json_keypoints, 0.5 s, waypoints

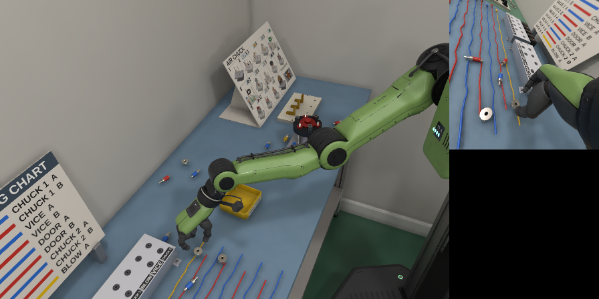R 728 39 64, 0 0 -100, 91 40 0, 23, tips 15 20 124, 15 73 125, 6 43 74, -10 41 66. Base. Camera 613 637 898, 2 -76 -65, -100 4 -7
{"arm": {"points": [727.6, 38.7, 184.1, 708.1, 30.1, 64.1, 747.8, 47.6, 64.2], "thumb": [15.0, 19.8, 124.0], "index": [15.4, 73.3, 124.9], "middle": [6.1, 43.2, 74.5], "ring": [-9.8, 40.6, 66.2]}, "base": [0.0, 0.0, 0.000]}

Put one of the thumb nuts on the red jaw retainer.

{"arm": {"points": [726.2, 36.6, 144.4, 706.1, 28.3, 24.4, 746.3, 45.3, 24.4], "thumb": [15.1, 19.5, 124.0], "index": [15.3, 73.5, 124.9], "middle": [6.0, 43.2, 74.6], "ring": [-9.8, 40.5, 65.5]}}
